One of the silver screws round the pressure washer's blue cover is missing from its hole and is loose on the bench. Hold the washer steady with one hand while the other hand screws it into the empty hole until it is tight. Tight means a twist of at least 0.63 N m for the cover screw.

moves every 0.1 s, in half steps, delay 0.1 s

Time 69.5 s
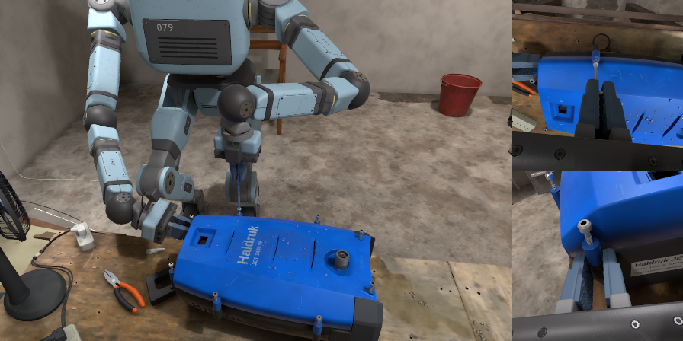C535 R458663411595527483483500402015e372636509 L487628421500600500592500460004e562600485

L507504492500606500500
L507504492500606500500
L506504491499606502500
L504504491500606500500
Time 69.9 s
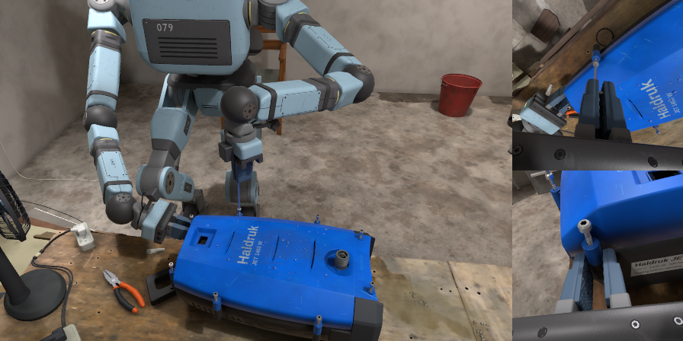C535 R458663411595527483483500402015e372636509 L489628419500600500537500407004e564596485

L500504489500606500500
L498504489502606501500
L497504490502606501500
L495504492500606500500
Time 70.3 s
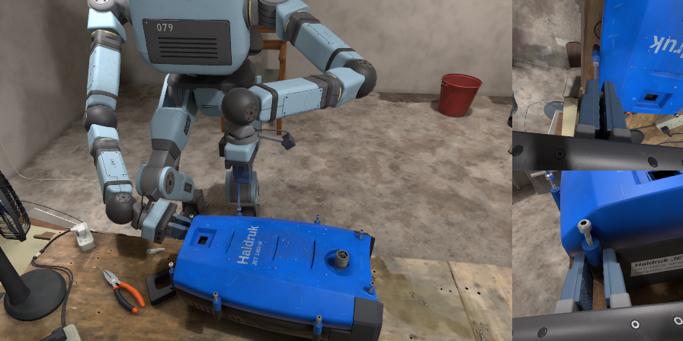C535 R458663411595527483483500402015e372636509 L489628417500600500460500408004e563592483

L492504493500606500500
L491504494503606499500
L491504496503606499500
L489504500502606501500
